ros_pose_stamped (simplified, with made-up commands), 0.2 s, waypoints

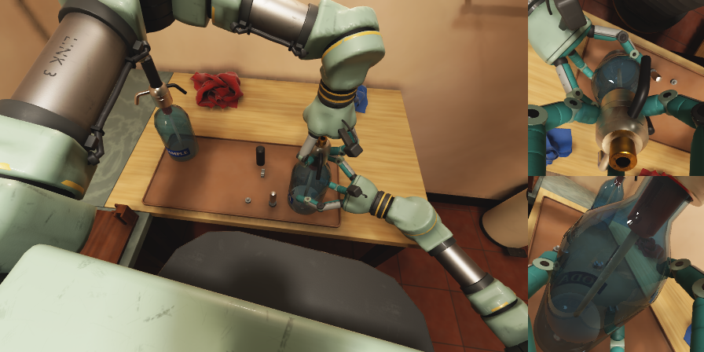R 463 -25 924, 35 91 -20, 93 -35 2, 106, tips 0 -72 146, 49 28 148, -47 29 147. L 452 -16 1038, 0 -1 -100, -86 50 -1, 38, tips 0 34 135, 19 -15 133, -20 -11 132. Base. Head 14 57. Camera 94 16 1471, 53 13 -84, 25 -97 0
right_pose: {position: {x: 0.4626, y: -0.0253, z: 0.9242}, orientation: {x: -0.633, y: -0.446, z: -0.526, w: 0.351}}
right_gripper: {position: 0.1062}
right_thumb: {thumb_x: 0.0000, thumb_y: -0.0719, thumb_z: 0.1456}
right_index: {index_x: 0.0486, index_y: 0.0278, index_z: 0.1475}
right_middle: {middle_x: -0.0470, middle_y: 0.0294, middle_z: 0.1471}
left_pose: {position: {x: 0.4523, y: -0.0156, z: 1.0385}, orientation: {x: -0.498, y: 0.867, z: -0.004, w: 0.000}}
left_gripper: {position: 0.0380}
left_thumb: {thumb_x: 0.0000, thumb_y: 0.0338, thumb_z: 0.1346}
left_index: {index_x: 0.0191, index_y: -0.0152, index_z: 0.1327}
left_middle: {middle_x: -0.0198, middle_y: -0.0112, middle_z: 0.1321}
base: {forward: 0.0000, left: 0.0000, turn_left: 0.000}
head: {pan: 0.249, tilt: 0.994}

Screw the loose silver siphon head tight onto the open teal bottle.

right_pose: {position: {x: 0.4620, y: -0.0248, z: 0.9233}, orientation: {x: -0.633, y: -0.445, z: -0.523, w: 0.357}}
right_gripper: {position: 0.0906}
right_thumb: {thumb_x: 0.0010, thumb_y: -0.0303, thumb_z: 0.1436}
right_index: {index_x: 0.0262, index_y: 0.0002, index_z: 0.1415}
right_middle: {middle_x: -0.0404, middle_y: 0.0033, middle_z: 0.1450}
left_pose: {position: {x: 0.4462, y: -0.0120, z: 1.0485}, orientation: {x: -0.495, y: 0.869, z: -0.001, w: 0.000}}
left_gripper: {position: 0.0454}
left_thumb: {thumb_x: 0.0000, thumb_y: 0.0376, thumb_z: 0.1382}
left_index: {index_x: 0.0216, index_y: -0.0168, index_z: 0.1328}
left_middle: {middle_x: -0.0226, middle_y: -0.0125, middle_z: 0.1324}
base: {forward: 0.0000, left: -0.0001, turn_left: 0.000}
